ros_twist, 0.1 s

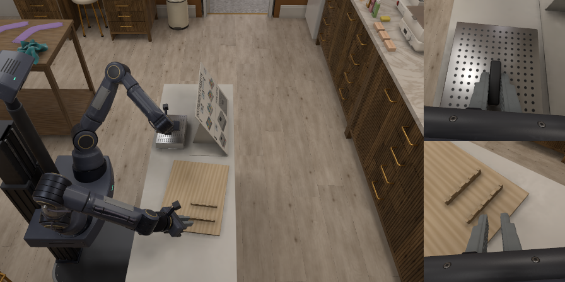R 571 -219 105, 56 43 -71, 60 -80 0, 16. L 448 352 61, 2 68 -73, 100 -4 0, 14. Base. Camera 688 -910 1306, -2 68 -73, 100 1 -1

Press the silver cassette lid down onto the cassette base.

right_twist: {linear: {x: 0.000, y: 0.000, z: 0.000}, angular: {x: 0.00, y: 0.00, z: 0.00}}
right_gripper: {position: 0.016}
left_twist: {linear: {x: 0.000, y: 0.000, z: 0.000}, angular: {x: 0.00, y: 0.00, z: 0.00}}
left_gripper: {position: 0.000}
cmd_vel: {linear: {x: 0.000, y: 0.000}, angular: {z: 0.00}}
